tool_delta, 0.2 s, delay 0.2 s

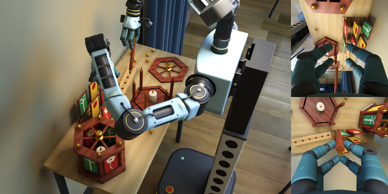R -51 924 1190, -12 95 -28, -38 -30 -88, 11, tips 19 -13 131, 19 14 131, -19 8 128, -19 -6 128. L -136 939 972, 8 98 20, -92 0 39, 27, tips 18 22 131, 19 -22 131, -19 -21 131, -19 22 131. Base. Camera 1285, 2 73 68, 100 -2 0

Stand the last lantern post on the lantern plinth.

R501502499535499500489t500506498i500491496m500499501r500501500 L558504492500525500501t500500500i500500500m500500500r500500500 B500500500
